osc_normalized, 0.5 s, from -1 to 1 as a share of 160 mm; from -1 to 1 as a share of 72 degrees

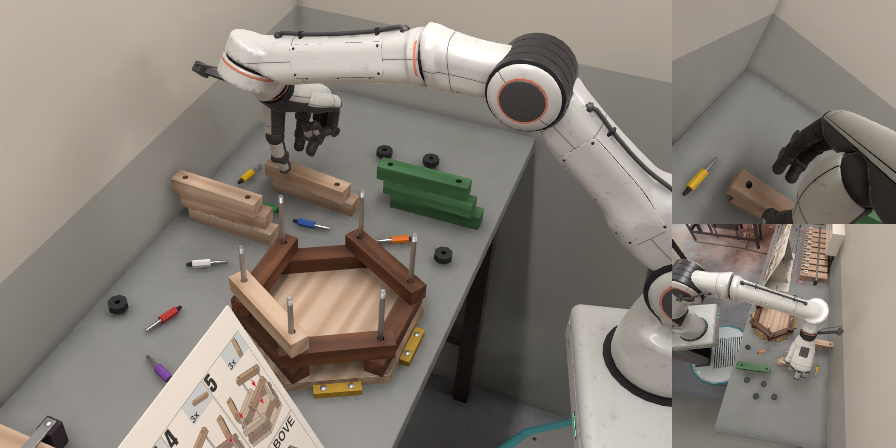R 675 -308 90, 0 0 -100, -38 -92 0, 45, tips 21 33 177, 34 99 178, 9 100 178, -14 57 94, -31 55 85. Base. Camera 424 879 969, 11 -75 -65, -99 -15 0

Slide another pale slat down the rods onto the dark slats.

[0.010, 0.006, -0.118, 0.000, 0.000, 0.000, 0.49, 0.000, 0.036, 0.000, 0.000, -0.029, 0.000, 0.000, -0.031, 0.000, 0.000, 0.000, 0.000, 0.000, 0.000, 0.000, 0.000, 0.000, 0.000]
